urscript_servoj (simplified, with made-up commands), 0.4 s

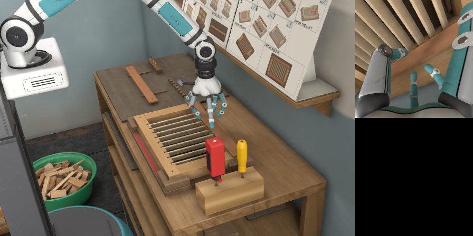R joints 19 53 88 -1 38 -19, 622 -191 96, 0 -1 -100, 100 2 0, 55, tips 0 -35 147, 112 -37 130, 21 28 146, -21 29 146, -111 -36 131. Torso joints 752. Base. Camera 105 -1463 882, 26 83 -50, 94 -34 -8
servoj([0.3243, 0.9285, 1.5345, -0.0133, 0.6719, -0.3301])
rq_move(167)
set_thumb([0.000, -0.035, 0.147])
set_index([0.112, -0.037, 0.130])
set_middle([0.021, 0.028, 0.146])
set_ring([-0.021, 0.029, 0.146])
set_little([-0.111, -0.036, 0.131])
set_torso([0.752])
set_base([0.000, 0.000, 0.0000])

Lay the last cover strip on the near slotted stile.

servoj([0.1469, 0.8246, 1.7323, -0.0156, 0.5832, -0.1508])
set_thumb([0.000, -0.036, 0.147])
set_index([0.112, -0.037, 0.129])
set_middle([0.020, 0.028, 0.146])
set_ring([-0.020, 0.028, 0.146])
set_little([-0.113, -0.037, 0.129])
set_base([0.000, 0.000, -0.0002])
